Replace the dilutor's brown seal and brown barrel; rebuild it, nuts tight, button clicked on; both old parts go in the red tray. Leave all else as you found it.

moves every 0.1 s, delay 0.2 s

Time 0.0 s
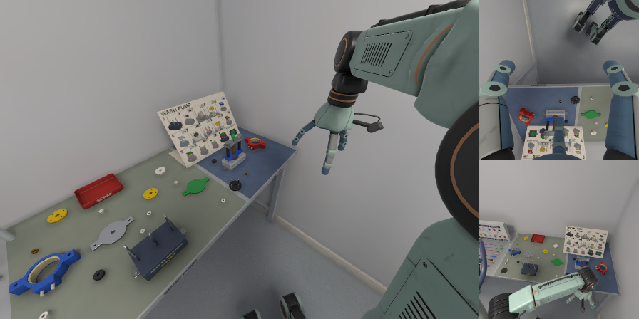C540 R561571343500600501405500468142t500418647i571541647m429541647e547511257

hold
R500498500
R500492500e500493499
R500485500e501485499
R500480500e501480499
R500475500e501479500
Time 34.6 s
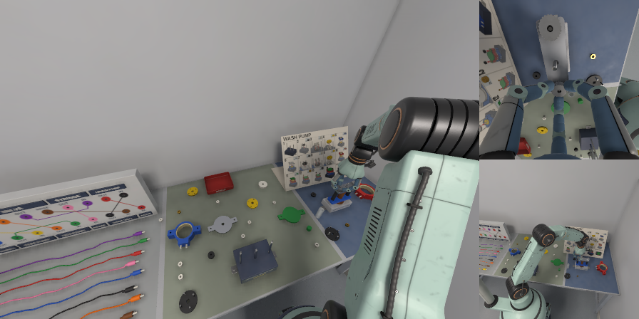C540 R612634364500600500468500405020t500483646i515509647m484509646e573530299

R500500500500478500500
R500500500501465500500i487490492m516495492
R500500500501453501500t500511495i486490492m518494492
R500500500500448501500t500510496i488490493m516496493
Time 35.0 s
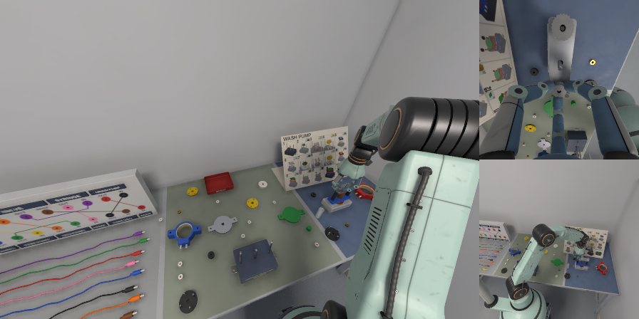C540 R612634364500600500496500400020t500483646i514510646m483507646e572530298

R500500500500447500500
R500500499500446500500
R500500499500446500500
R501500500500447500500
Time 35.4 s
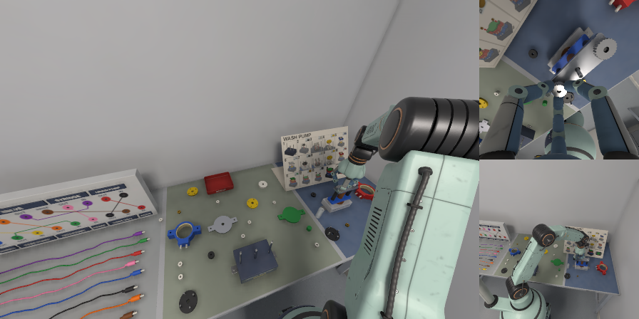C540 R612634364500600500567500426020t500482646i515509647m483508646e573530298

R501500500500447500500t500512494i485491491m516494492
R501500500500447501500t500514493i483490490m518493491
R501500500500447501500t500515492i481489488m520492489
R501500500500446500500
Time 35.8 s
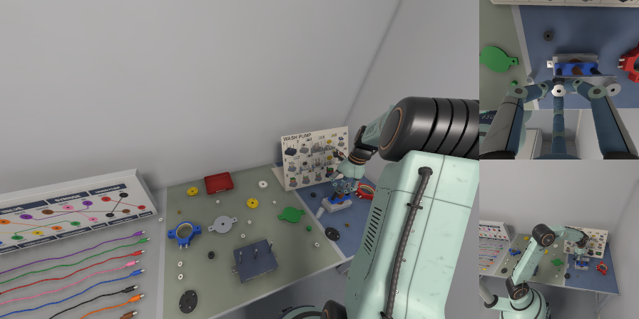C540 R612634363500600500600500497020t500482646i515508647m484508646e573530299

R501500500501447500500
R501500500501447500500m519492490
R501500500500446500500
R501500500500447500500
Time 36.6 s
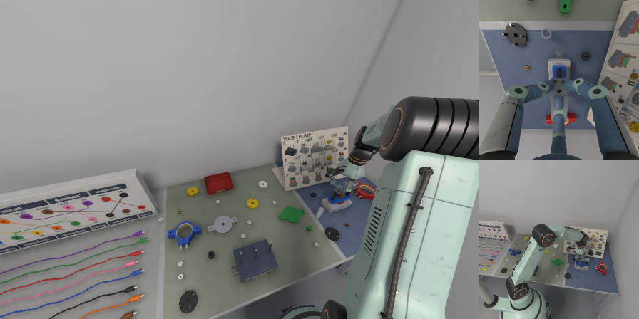C540 R612634363500600500510500600019t500483646i515508646m484508646e573530298

R501500501500447500500
R500500500500447500500
R500500500500446500500
R500500500500447500500
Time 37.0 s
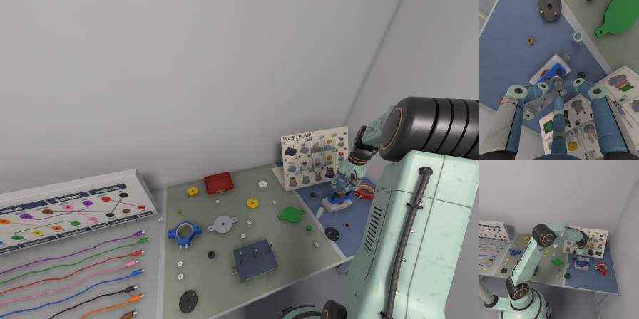C540 R612634363500600500429500570019t500483646i515508647m484509646e573530298

R500500500500447500500
R500500500500447500500
R500500500500446501500
R500500500500447501500
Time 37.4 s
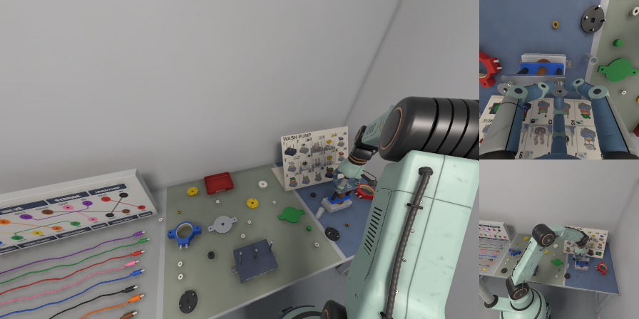C540 R612634363500600500400500498019t500483646i515509646m484509646e572530298

R500500500500450500500
R500500500501468500500
hold
R500500500500498500500t500512495i483490490m517494492
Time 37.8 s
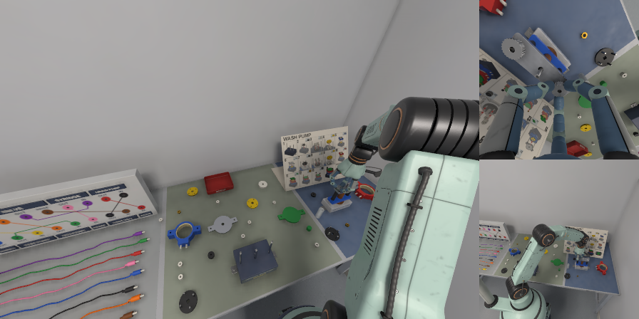C540 R612634364500600500428500431019t500483646i515509646m484509646e573530298

Rt500509496i486492492m514496494
Rt500507497i489493495m511497496
R500500500500501500500t500503499i496498499m504499499
R500500500500505500500t500499500i501500500m499500500
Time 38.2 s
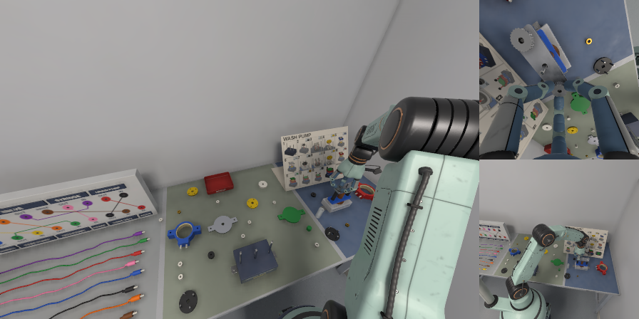C540 R612634364500600500431500428019t500483646i515509646m484509646e573530298

R500499500500524500500t500497500i502501500m497501500
R500498500500544500500t500497499i503502499m497501499
R500497499500553500500
R500497500500555500500t500499500
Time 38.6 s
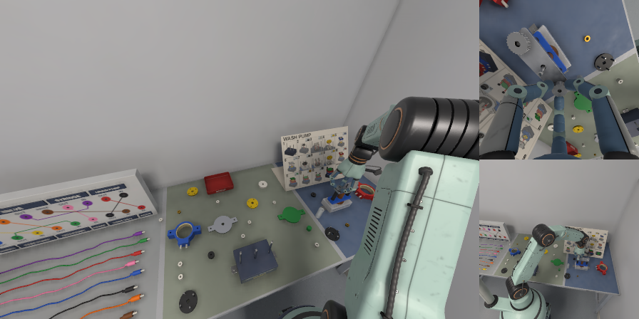C540 R612634364500600500420500440023t500481646i517509647m483510647e573530298

R500498500499556500500i501501500
R500500500499557500500t500499500m499501500
R500501500499555499500t500499500
R500500500500555499500
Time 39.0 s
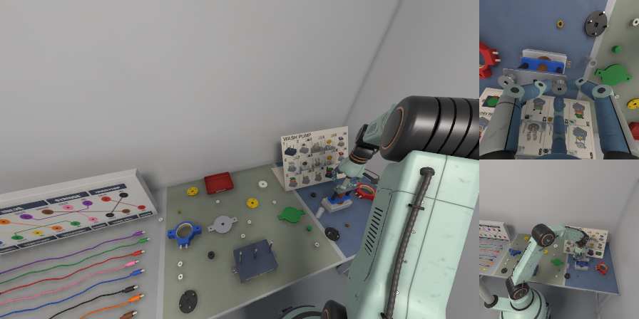C540 R612633363499600500404499527028t500479646i519511646m481511646e572529298

R500500500500555500500t500499501
R500500500500557500500
R500500500500556500500
R500500500500556500500
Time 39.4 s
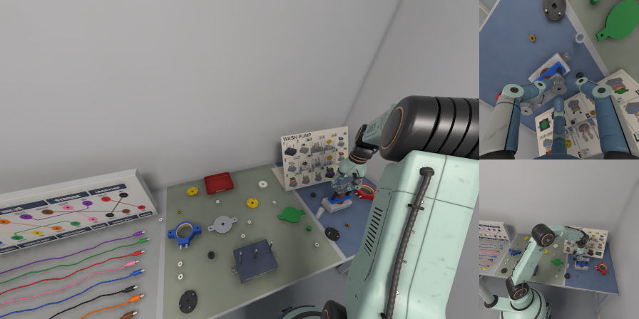C540 R612633363500600500446500584029t500478646i519511646m480511646e572529298

R500500500500556500500
R500500500500556500500
R500500500500556500500m500500501
R500500500500555500500
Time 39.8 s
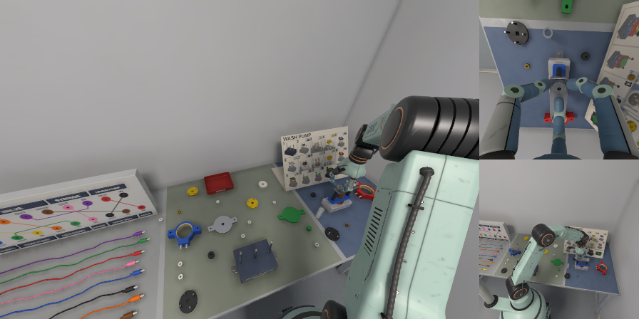C540 R612633363500600500537500593030t500477647i519511646m480511646e572529298

R500500500500555500500
R500500500500555500500
R500500500500557500500
R500500500499556500500
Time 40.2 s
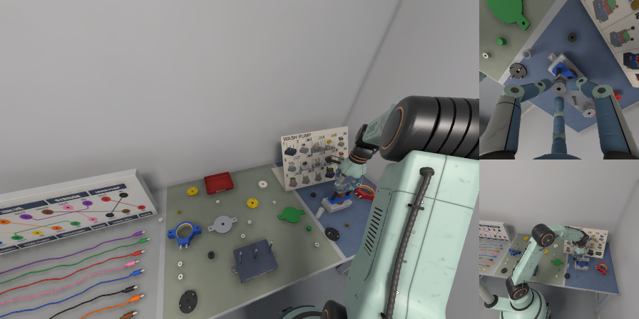C540 R612633363500600500594500535030t500477647i519511646m480512647e572529298

R500500500499556500500
R500500500500556500500
R500500500500556499500
R500500500500556499500
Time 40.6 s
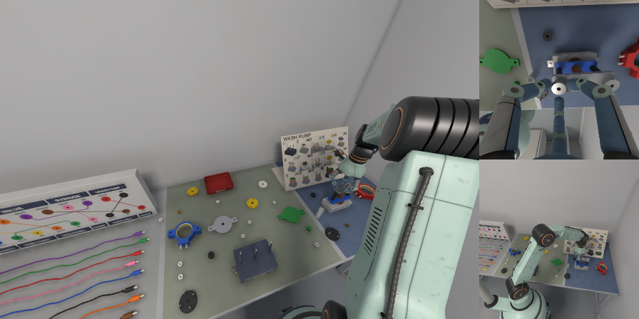C540 R612633363499600500589500454030t500477647i519511646m480511647e572529298

R500501500500556500500
R500502500500556500500
R500503500500556500500
R500503500500552500500
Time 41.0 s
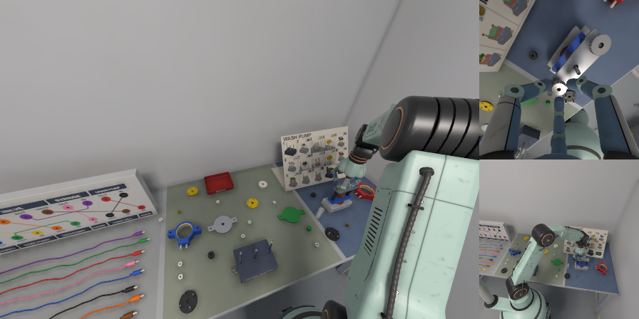C540 R612633363500600500525501403030t500477647i519511646m480511647e572529298

R500502500499532500500
R500500500499512500500
hold
hold
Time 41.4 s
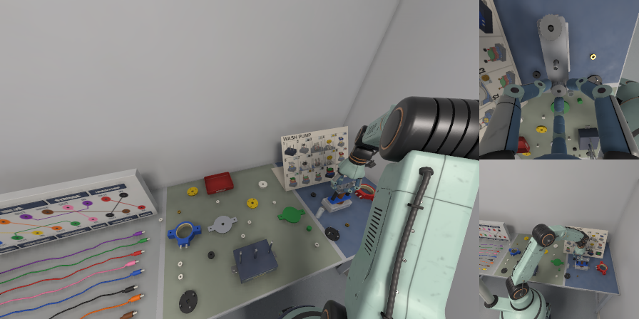C540 R612634363499600500467500406030t500477647i519511646m480511647e573530298

R500500500500499500500t500505500i496498500m505497500
R500500500500498500500
R500500500500497500500t500505500i496498500m505497500
R500500500500492500500t500506500i496498500m501499499
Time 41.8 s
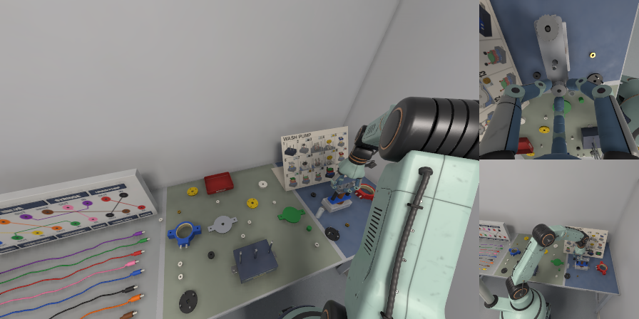C540 R612634363499600500466500406024t500481647i517510647m483510647e573530299

R500500500501473500500t500504498i496498498m506497497
R500500500501455500500t500507496i492495495m511495494
R500500499500447500500t500510494i488492493m515492492
R500500500500444500500i489493494
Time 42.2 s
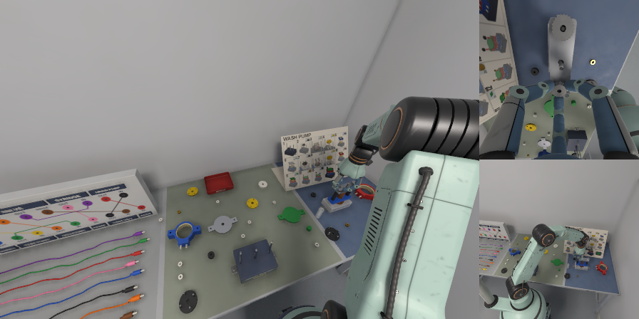C540 R612634364500600501503501400021t500482647i516510646m483509647e572530298

R500500500500444500500m514493494
R500499499500445500500t500509496
R500499499500444500500
R501500500500445501500
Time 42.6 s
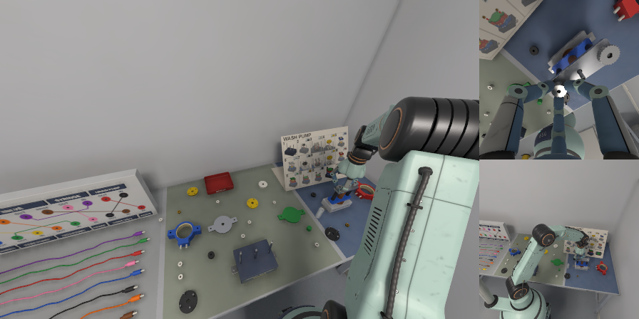C540 R612634363500600500576500435020t500482646i515508646m484508647e572530298

R501500500500445501500
R501499499501445500500
R501499499501444500500
R501500500500444500500
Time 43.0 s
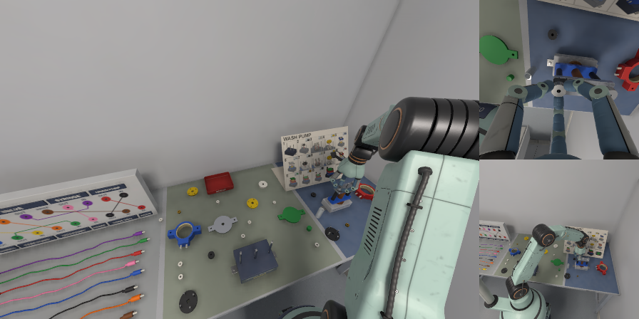C540 R612634364500600500600500501020t500482646i515508646m484508647e573530299

R501500500500444500500
R501499500500444500500
R501500500500444500500
R501500500500444501500
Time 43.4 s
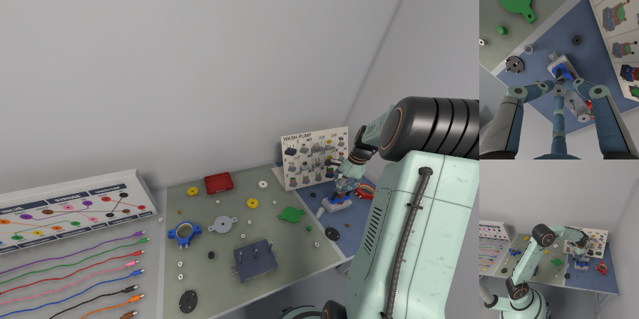C540 R612634363500600500558500582020t500482646i516508646m485508647e573530298

R501499500500444501500
R501500500500444500500
R501500500501444500500
R501499500501444500500
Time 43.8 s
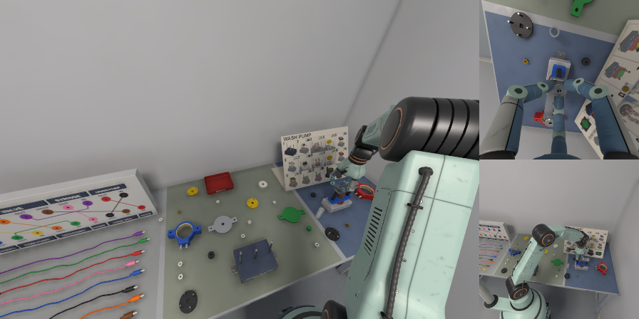C540 R612634363500600500479500598020t500482646i516508646m485509647e573530298

R501500500500444500500
R501500500500445500500
R501500501500445500500
R501500500500445500500
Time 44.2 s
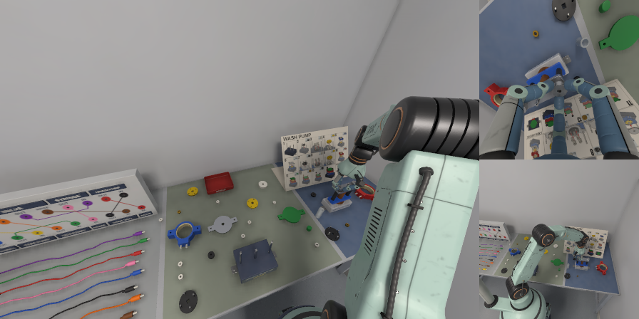C540 R612634363500600500413500550020t500483646i516508646m485509647e573530298

R500500500500445500500
R500500500500444500500i488495494m512492493
R500500500500444500500
R500500500500448500500
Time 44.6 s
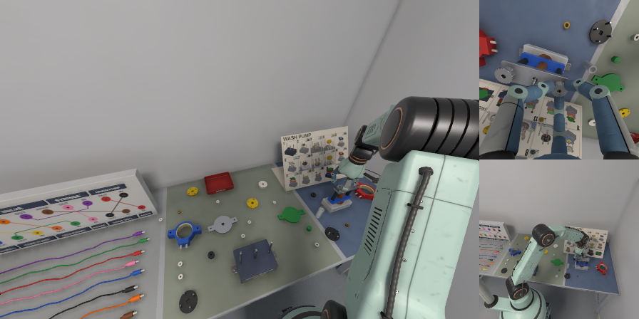C540 R612634363500600500405500470020t500483646i516509646m484509647e573530298

R500500500500467500500
R500500500500488500500
hold
hold
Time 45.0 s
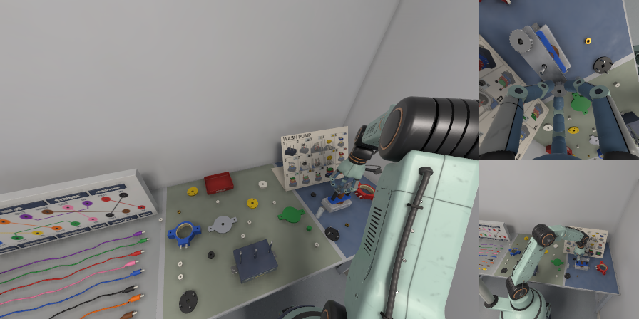C540 R612634363500600500431500428020t500483646i515509646m484508647e572530298

Rt500505498i495497498m507497497
R500499500500505500500t500501500i499500500m501500500
R500498500500524500500t500498500i502501500m498501500
R500497500500544500500t500496500i503502500m497501500
R500497500500554500500
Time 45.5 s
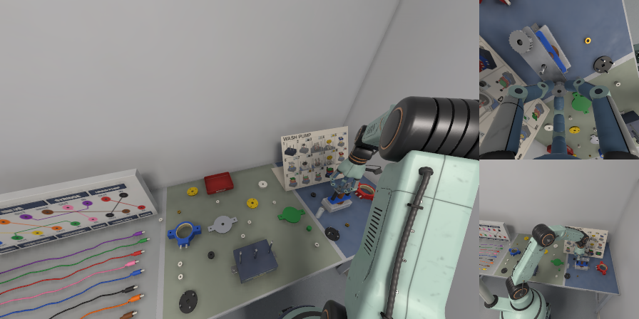C540 R612634363500600500421500439023t500482647i517509646m483510647e572530298

R500498500500555500500
R500499500500555500500m499501500
R500499500499557500500t500499500i501500500
R500500500499556500500t500499500
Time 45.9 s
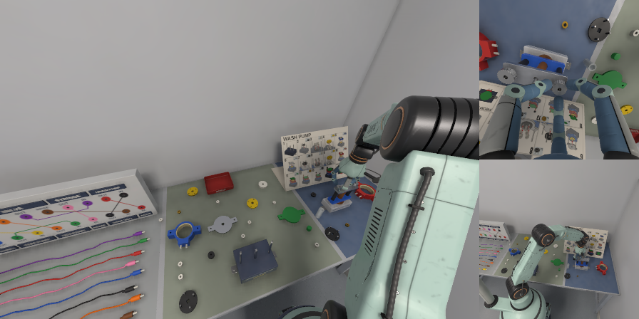C540 R612632363500600501401500517028t500478647i519511646m480510647e572529298

R500500500500556500500i501500500
R500500500500556500500
R500500500500555500500
R500501500499555500500
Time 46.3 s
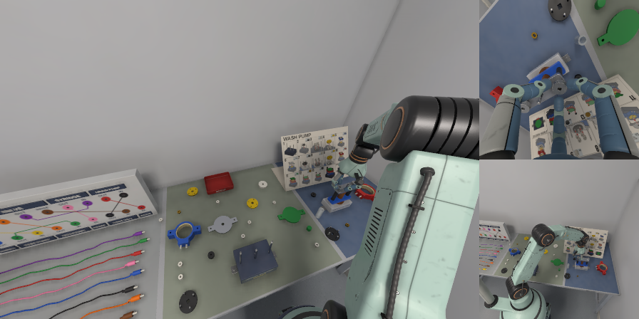C540 R612632363500600501447499585029t500477647i519511646m480511647e572529298

R500500500499556500500
R500500500500557500500
R500500500500556499500
R500500500500556500500
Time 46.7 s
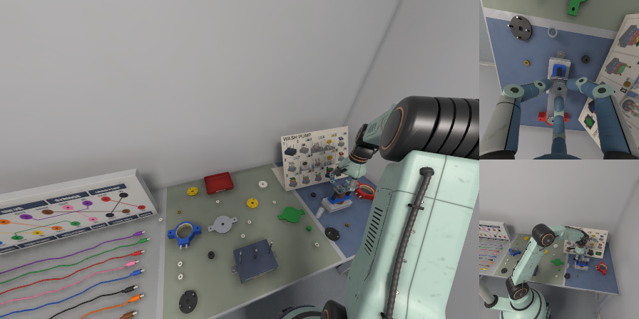C540 R612632363500600500527500596029t500477647i520511646m480511647e572529298

R500500500500556500500
R500500500500556500500
R500500500500556500500
R500500500500556500500
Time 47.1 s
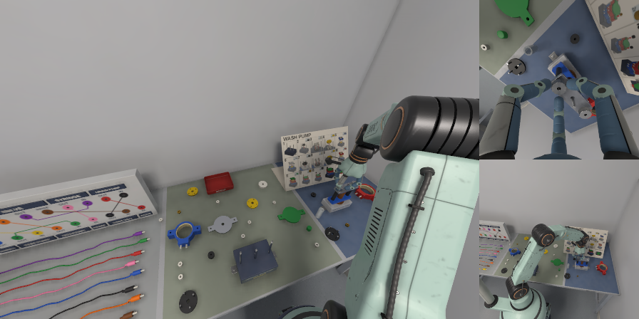C540 R612632363500600500590500544029t500477647i520511646m480511647e572529298

R500500500499556500500
R500500500499556500500
R500500500500556499500
R500500500500555499500
